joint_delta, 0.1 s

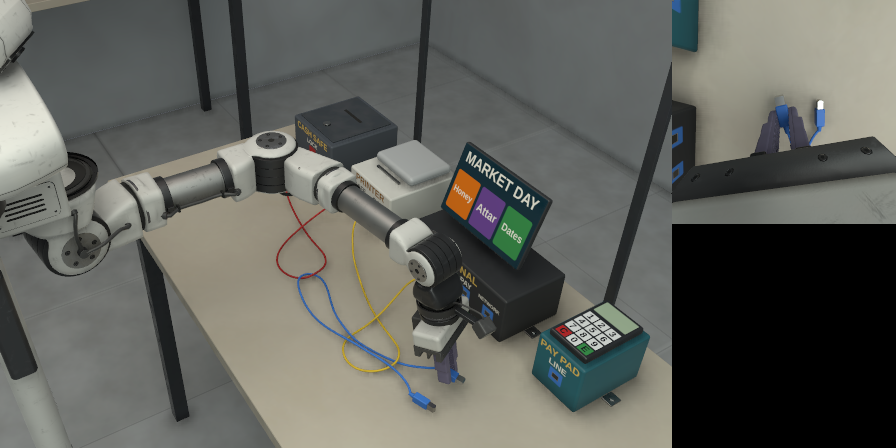R joints -7 90 91 89 93 79 160, 703 -382 42, 8 -17 -98, -89 -45 0, 14. Torso joints 608. Base. Camera 104 -1010 1006, 41 67 -61, 85 -53 0

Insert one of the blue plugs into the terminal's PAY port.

R478524489518512506372486 B500500500
